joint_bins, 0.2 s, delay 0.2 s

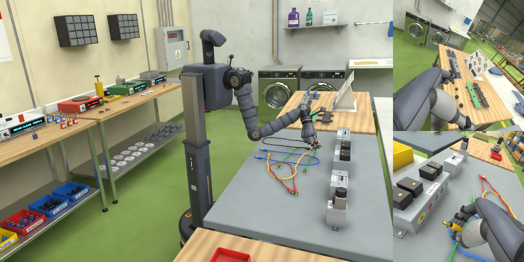R joints -1 14 52 108 -34 -108 101, 196 -647 78, 12 -35 -93, -94 -34 1, 10, tips 15 34 124, 24 59 125, 6 60 125, -10 43 56, -22 42 51. L joints 47 25 -43 140 18 -90 114, 480 4 386, 38 -81 -45, -91 -42 -2, 96, tips 15 12 123, 21 -106 124, 4 -106 125, -13 -107 122, -28 -104 102. Torso joints 791. Base. Camera -1370 -1366 778, 64 69 -33, 71 -70 -8

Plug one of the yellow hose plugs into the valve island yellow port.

150 138 138 100 117 121 111 0 128 129 128 128 128 128 128 128 128 128 128 128 128 128 128 128 128 128 129 128 128 128 255 128 128 128 128 128 128 128 128 128 128 128 128 128 128 128 128 128 128 128
